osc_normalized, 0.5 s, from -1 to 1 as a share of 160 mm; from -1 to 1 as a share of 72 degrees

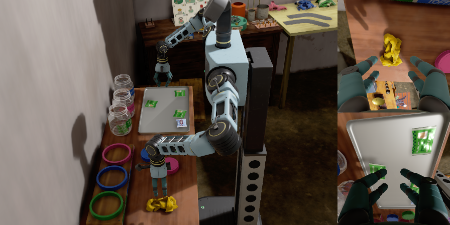R 354 -426 117, 4 13 -99, -100 7 -3, 27, tips 19 -21 131, 19 22 131, -19 22 131, -19 -21 131. L 334 382 116, 0 0 -100, 6 -100 0, 66, tips 19 41 131, 19 -41 131, -19 -41 131, -19 41 131. Base. Camera 204 1459 1272, 6 -81 -59, -100 -3 -6

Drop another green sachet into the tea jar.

[-0.437, -0.289, -0.152, -0.082, 0.016, 0.074, 0.52, 0.000, 0.000, 0.000, 0.000, 0.000, 0.000, 0.000, 0.000, 0.000, 0.000, 0.000, 0.000, 0.000, 0.000, 0.000, 0.000, 0.000, 0.000, -0.20, 0.000, 0.000, 0.000, 0.000, 0.000, 0.000, 0.000, 0.000, 0.000, 0.000, 0.000, 0.000, 0.000, 0.000, 0.000]
